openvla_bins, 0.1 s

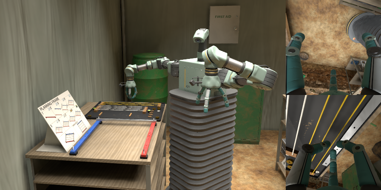R -103 20 2542, 2 97 25, 15 -25 96, 18, tips 0 -17 147, 15 8 147, -15 8 147. L 321 50 1411, 2 97 26, -56 -20 80, 142, tips 0 82 147, 71 -41 147, -71 -41 147. Base. Camera 743, -2 -97 -26

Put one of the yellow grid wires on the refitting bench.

128 128 129 128 128 128 34 128 128 128 128 128 128 128 128 128 128 128 128 128 128 128 255 128 128 128 128 128 128 128 128 128 128 128 128
